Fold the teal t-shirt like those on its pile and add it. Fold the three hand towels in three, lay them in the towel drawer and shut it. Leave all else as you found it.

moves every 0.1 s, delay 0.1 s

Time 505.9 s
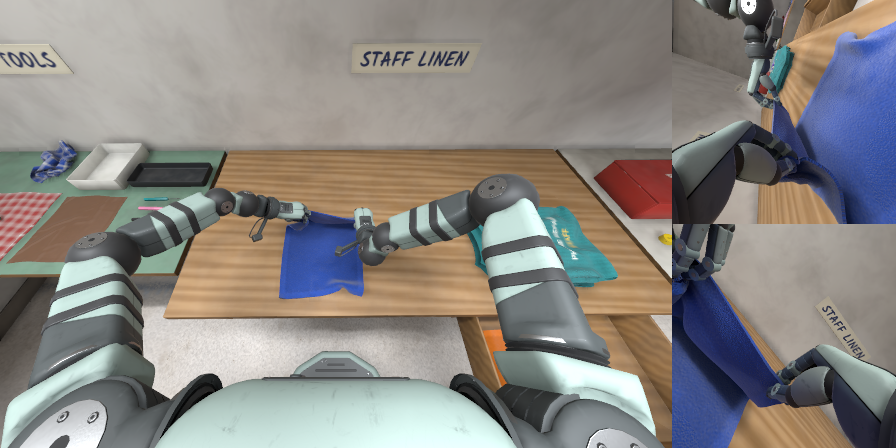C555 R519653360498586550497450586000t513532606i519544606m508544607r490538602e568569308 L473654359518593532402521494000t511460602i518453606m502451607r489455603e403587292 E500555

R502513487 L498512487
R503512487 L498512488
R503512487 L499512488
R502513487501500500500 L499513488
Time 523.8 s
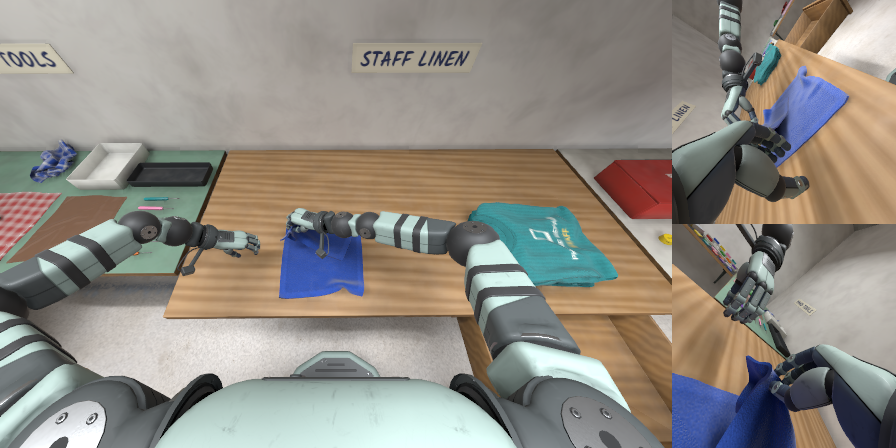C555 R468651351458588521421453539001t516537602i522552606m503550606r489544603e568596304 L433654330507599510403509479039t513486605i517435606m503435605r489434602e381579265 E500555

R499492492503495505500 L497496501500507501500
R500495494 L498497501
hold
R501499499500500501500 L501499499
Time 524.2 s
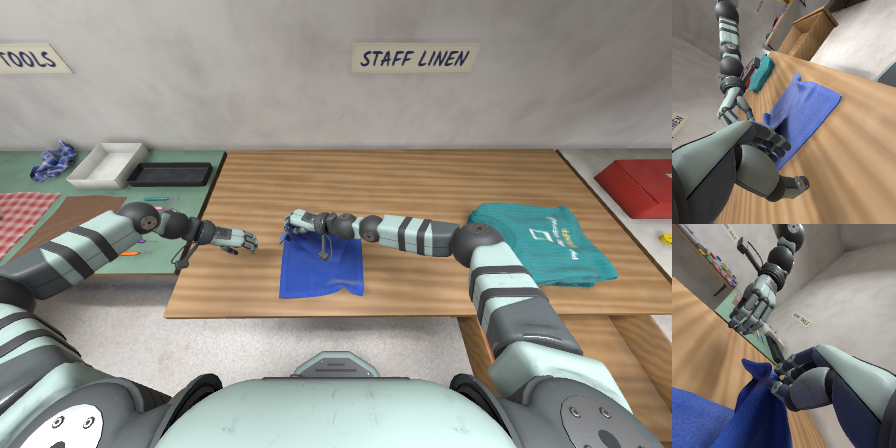C555 R467648349451585521422447533001t516537602i522552606m503550606r489544603e570596303 L432653330507599509401509487039t513486605i517435606m503435605r489434602e382578268 E500555

hold
hold
hold
R498504499
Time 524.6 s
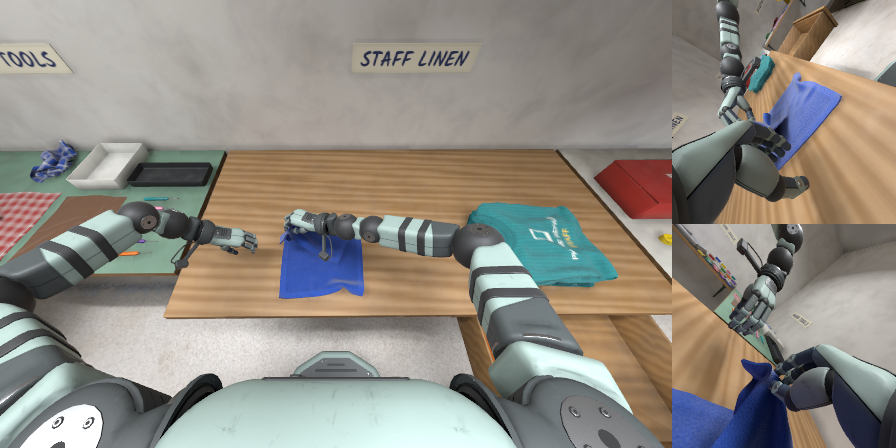C555 R467648349451584521422447533001t516537602i522552606m503550606r489544603e570597303 L432653331507599509401509487039t513486605i517435606m503435605r489434602e382578268 E500555

R496509498501500501500
R495511498501500502500
R495511498501500503500
R494510498501500503500e491515495
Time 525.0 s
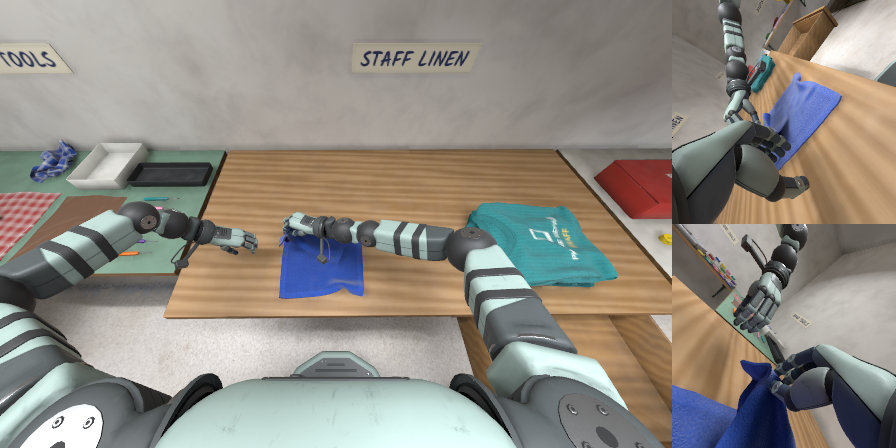C555 R464653349449583522424444532001t516537602i522552606m503550606r489544603e567600302 L432653331507599509401509487039t513486605i517435606m503435605r489434602e382578268 E500555

R495511498501500502500t500521489
R495511498501500502500
R494511498501500502500
R495512499501500502500
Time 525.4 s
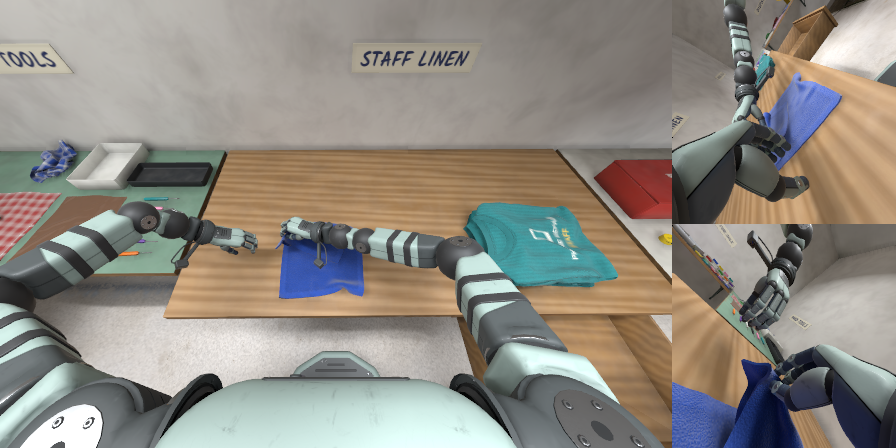C555 R461658348446581523425442532001t516538602i522552606m503550606r489544603e564605300 L432653331507599509401509487039t513486605i517435606m503435605r489434602e382578268 E500555

R495511499501500502500
R495513499r500499500
R494512499501500501500
R495512499501500501500
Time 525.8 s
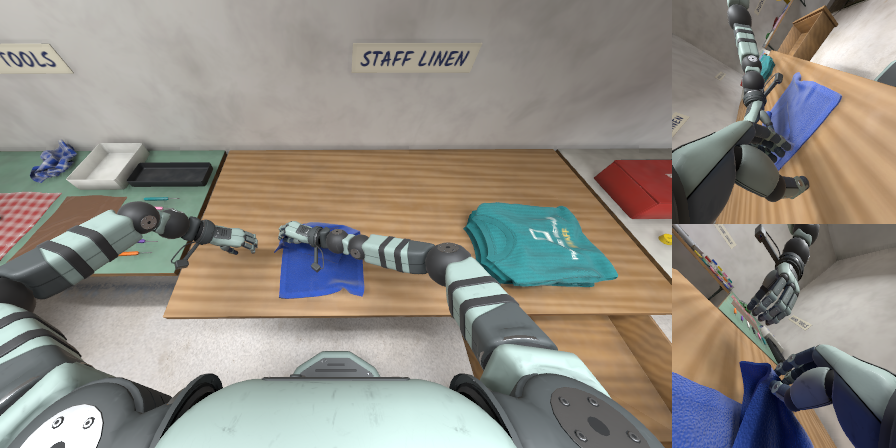C555 R459663348445580523426440531001t516538602i522552606m503550606r489544603e560608299 L432653331507599509401509487039t513486605i517435606m503435605r489434602e382578268 E500555

R495511499501500502500
R495512500
R495512499
R498508499
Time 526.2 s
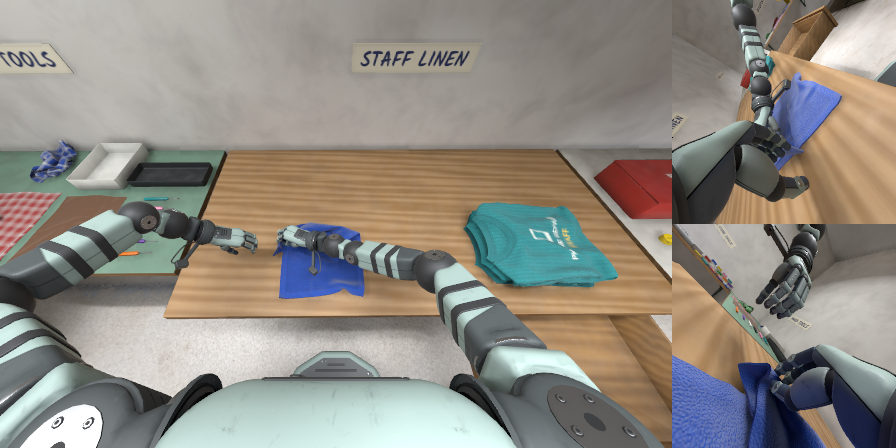C555 R456668349444579524427439531001t516538602i522552606m503550606r489544603e555612297 L432653331507599509401509487039t513486605i517435606m503435605r489434602e382578268 E500555

R502505498
R504503499
R505503499
R504502499
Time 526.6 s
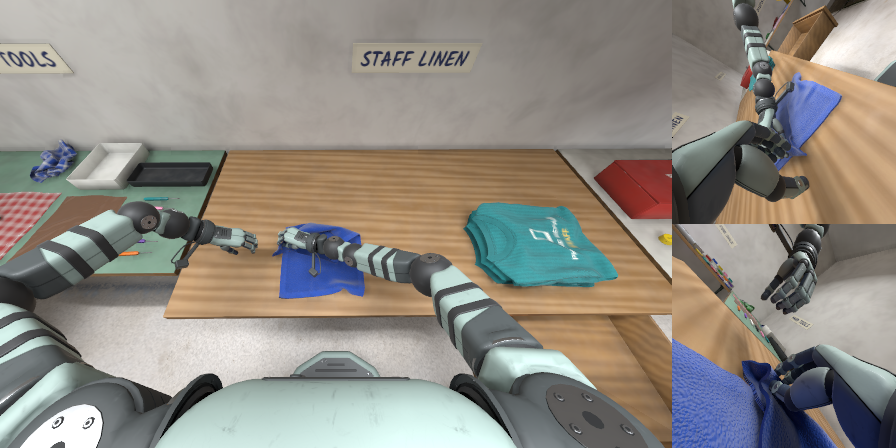C555 R457671349444579524427439531001t516538602i522552606m503550606r489544603e553614296 L432653331507599509401509487039t513486605i517435606m503435605r489434602e382578268 E500555

R504502498
R503501498
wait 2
R502499499t500519491i495481493m500490496
R503498499t498508497i496488496m500494498r500503500
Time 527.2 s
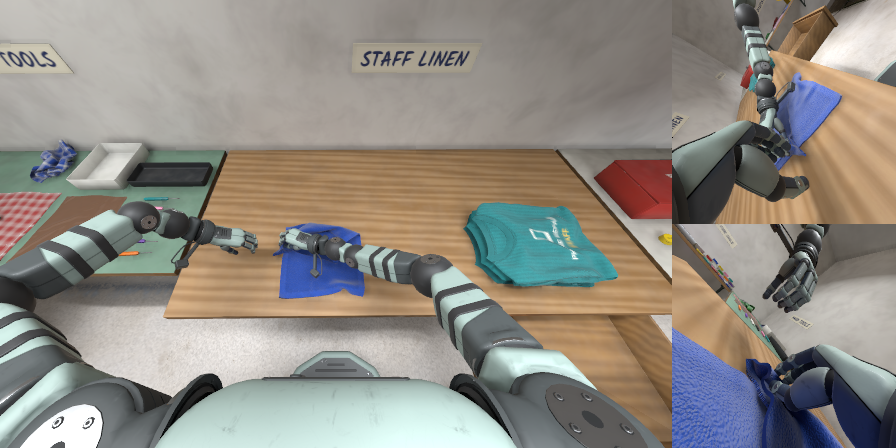C555 R458672348444579524427439531001t516538602i522552606m503550606r489544603e553614296 L432653331507599509401509487039t513486605i517435606m503435605r489434602e382578268 E500555

R503497499500500499500t497495502i496496498m500499499r500506500
R503497498t497492502i497497498r500506499
R502497498499500499500t497487502i498500499m501502499r500507499
R503497499t498491501i499499499m501501499r500502500
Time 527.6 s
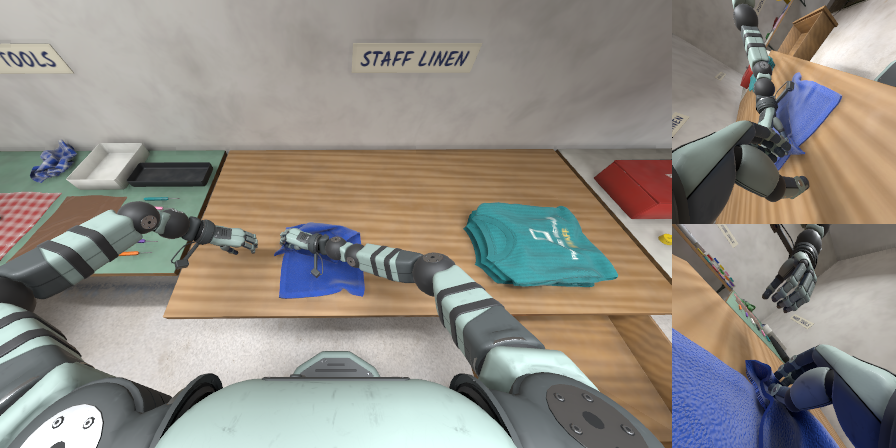C555 R458671348444580524427439531005t514533604i518551606m503550606r489548602e554614296 L432653331507599509401509487039t513486605i517435606m503435605r489434602e382578268 E500555

R503497499500500499500t498489501i500503500m500504500r500504500
R503497498500500499500i500502500m500502500r500502500 L501499498t500501500i500499500m500499500
R506492496498502497500t499490500i500505500m500504500r500505500 L504499495500496500500t500502500r500499500
R510486494497505495500t500493500i500502500m500502500r500503500e518490505 L506499492499491500500t500501500r500499500
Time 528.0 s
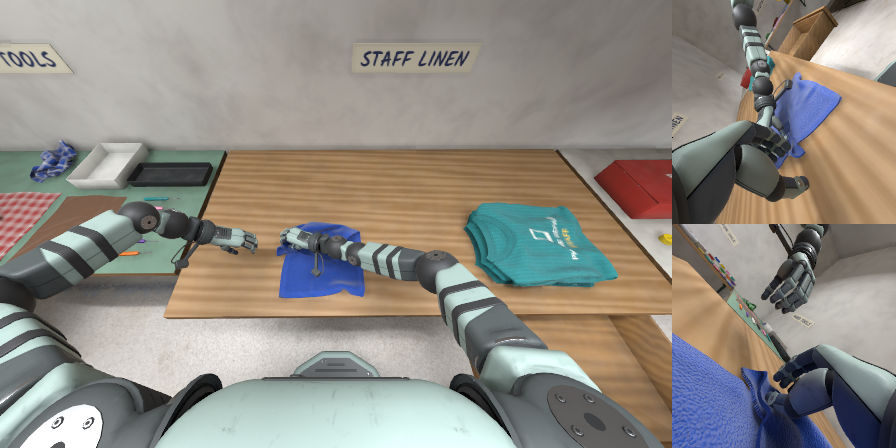C555 R459670348446581524426441531016t512524604i517553605m503553605r489553602e556612297 L432653330507599509401509487039t513486605i517435606m503435605r489434602e382578268 E500555

R511481493497506494500t500491500i500505500m500505500r500505500e520488505 L507499490499488500500t500502500i500498500m500498500r500498500
R512480492498506494500t501499500i500503500m500503500r500503500 L508499490499488500500t500501500m500499500r500499500
R511481493498505495500t501499500i500506500m500505500r500505500 L507499491499489500500t500502500i500497500m500498500r500498500
R511482494497505495500t501502500i500503500 L507499491499489500500i500499500r500499500
